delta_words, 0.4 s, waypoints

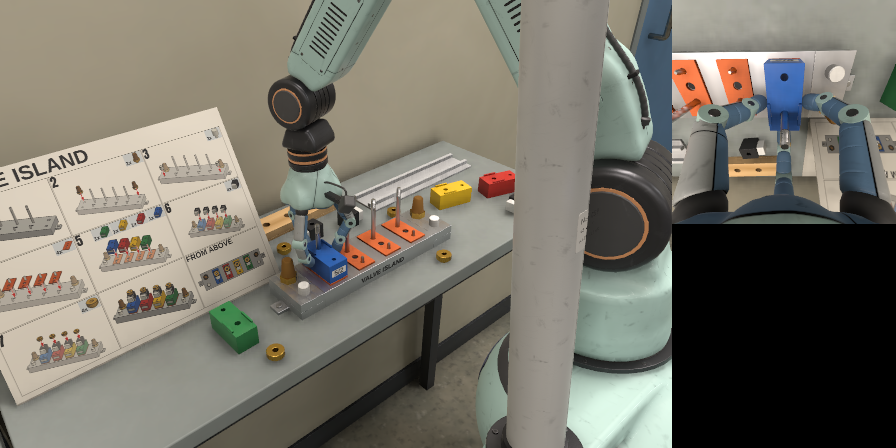R -47 521 745, 4 100 -4, -99 3 -14, 44, tips 0 -30 147, 28 15 147, -25 14 146. Base. Camera 586, -2 54 84, 100 3 0

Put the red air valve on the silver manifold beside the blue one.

R up 10 open 1t500501500i499500500m499501500 B500500500
